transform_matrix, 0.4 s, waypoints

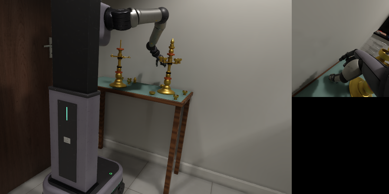R 620 -232 943, 46 17 -87, 34 -94 -1, 33, tips 12 8 105, 13 71 105, 5 37 62, -8 34 55. Base. Camera -908 -721 1089, 90 35 -25, 38 -92 10
matrix: 0.817 0.343 0.462 0.620 0.296 -0.939 0.174 -0.232 0.494 -0.005 -0.869 0.943; gripper: 0.033; thumb: 0.012 0.008 0.105; index: 0.013 0.071 0.105; middle: 0.005 0.037 0.062; ring: -0.008 0.034 0.055
base: 0.000 0.000 0.000

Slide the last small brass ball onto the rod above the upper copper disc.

matrix: 0.890 -0.108 0.443 0.628 -0.096 -0.994 -0.048 -0.258 0.445 0.000 -0.895 0.820; gripper: 0.034; thumb: 0.012 0.007 0.105; ring: -0.008 0.034 0.056
